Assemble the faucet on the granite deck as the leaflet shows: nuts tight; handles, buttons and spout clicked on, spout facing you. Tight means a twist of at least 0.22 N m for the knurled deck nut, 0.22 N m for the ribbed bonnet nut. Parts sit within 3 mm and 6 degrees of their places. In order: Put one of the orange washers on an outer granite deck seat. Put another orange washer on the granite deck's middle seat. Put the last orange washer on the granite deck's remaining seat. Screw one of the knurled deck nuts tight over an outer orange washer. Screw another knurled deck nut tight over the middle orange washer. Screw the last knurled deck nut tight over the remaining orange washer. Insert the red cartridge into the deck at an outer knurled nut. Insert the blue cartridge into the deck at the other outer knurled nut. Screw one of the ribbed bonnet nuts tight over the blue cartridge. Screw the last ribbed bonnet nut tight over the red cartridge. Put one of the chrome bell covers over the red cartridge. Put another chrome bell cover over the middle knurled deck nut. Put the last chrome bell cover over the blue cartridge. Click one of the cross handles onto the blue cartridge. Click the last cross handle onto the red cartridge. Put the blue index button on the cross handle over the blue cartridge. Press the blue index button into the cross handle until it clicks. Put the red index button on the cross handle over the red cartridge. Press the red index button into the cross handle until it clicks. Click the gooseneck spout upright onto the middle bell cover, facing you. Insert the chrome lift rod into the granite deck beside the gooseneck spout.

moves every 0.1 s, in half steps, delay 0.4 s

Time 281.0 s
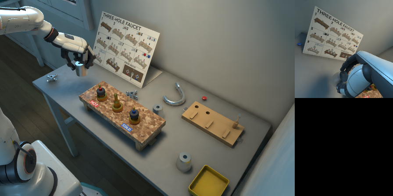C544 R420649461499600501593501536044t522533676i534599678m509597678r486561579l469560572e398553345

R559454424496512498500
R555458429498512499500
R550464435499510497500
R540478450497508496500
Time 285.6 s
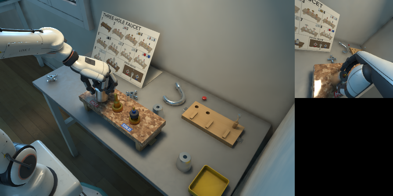C544 R448656425500600500599500517044t522533676i534599678m509597678r486561579l469560572e398552321

R500498500t500506499i500498500m500497499
Rt500499500i500501500m501500500
Ri500501500m500501500
Rt500499500i500502500m500502500
Rt500498500i500502500m500502500
Rt500496500i500504500m500504500
Ri500502500
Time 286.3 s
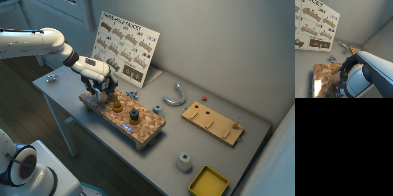C544 R448656425500600500599500516046t521532676i535600678m509598678r486561579l469560572e398552322

R501486498t500499500i499502500m500505500r500499502l500499502
R499466497t500501500i499500500m500502500r500497509l501497507
R499444497500502500500t500497500i499504500m500505500r500498506l501498505
R501430498500506500500i500504500r500496506l501498507
R505434498500508500500r500497505l501499506
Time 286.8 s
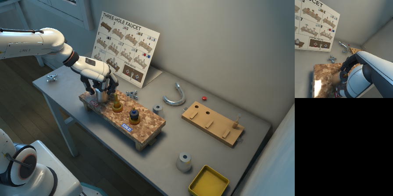C544 R448656425500600500599500517054t521528676i535604678m509602678r486561579l469560572e398552322

R514450498500508500500l501499505
R536474495500510500500r500500503
R564492491497512501500r500501502l500500501
R586508489497514501500l500500501
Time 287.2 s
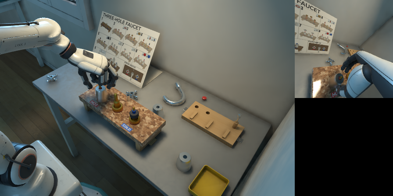C544 R448646425500600500599500514060t521525676i534607678m509607678r486558587l469557579e397552318

R597520488500518500500r500501502
R600528487501520498500
R600532487500518496500
R598536486500518496500
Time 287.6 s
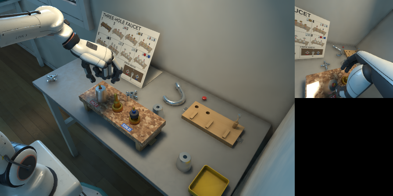C544 R456639424500600500600500507062t521524676i534608678m509608678r486556592l470556584e397552320

R600538487502518496500
R598538486502518496500
R598540486500518496500
R590542488500518496500
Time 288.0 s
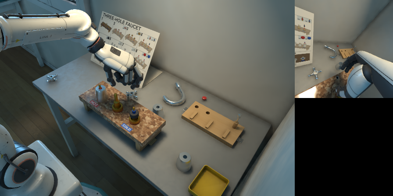C544 R477644422499600500600501494062t521524676i534608678m509608678r486557594l470556585e400551330

R576544490500516496500
R555544493500512496500
R529546494499510497500
R512540497500508496500
